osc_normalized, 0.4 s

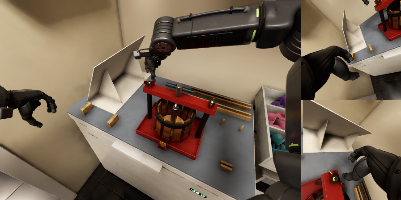R 578 -163 252, 0 0 -100, 100 -4 0, 42, tips 12 12 105, 20 67 105, 6 66 105, -8 34 54, -19 34 49. L 455 190 253, 1 0 -100, -91 42 -1, 39, tips 13 -13 105, 20 -64 105, 5 -65 105, -9 -34 55, -18 -33 50. Base. Head -17 44. Camera 133 -23 556, 69 -21 -70, -30 -96 0

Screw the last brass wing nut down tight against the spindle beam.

[-0.172, 0.010, -0.005, 0.003, 0.000, 0.158, -0.05, 0.000, 0.000, 0.000, 0.000, 0.000, 0.000, 0.000, 0.000, 0.000, 0.000, 0.000, 0.000, 0.005, -0.007, 0.007, 0.000, -0.004, 0.001, 0.000, 0.000, 0.000, 0.03, 0.000, 0.000, 0.000, 0.000, 0.000, 0.000, 0.000, 0.000, 0.000, 0.000, 0.000, 0.000, 0.000, 0.000, 0.000, 0.000, 0.000, 0.000, 0.000, 0.000]
